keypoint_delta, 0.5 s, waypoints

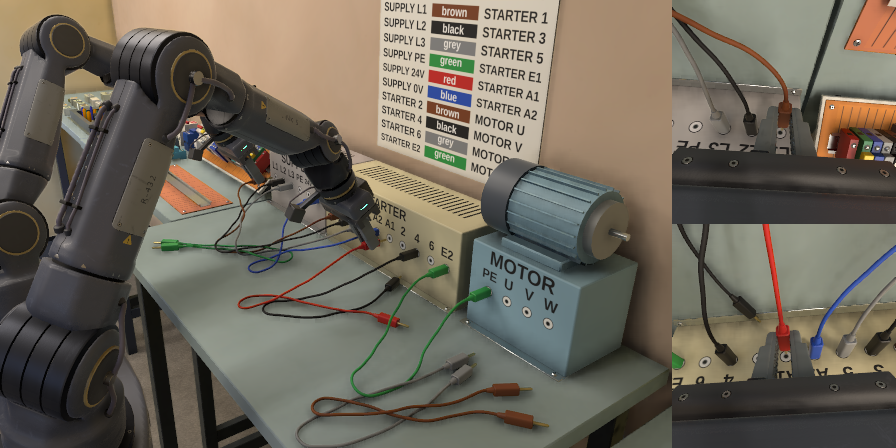R 57 448 988, 42 87 28, -56 0 83, 12. L -187 448 1345, 42 86 28, -56 0 83, 12. Base. Camera 526, 0 39 92, 100 0 0

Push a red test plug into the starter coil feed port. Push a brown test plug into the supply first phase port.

R500499499494500510508500490 L501499499507500490494500510 B500500500
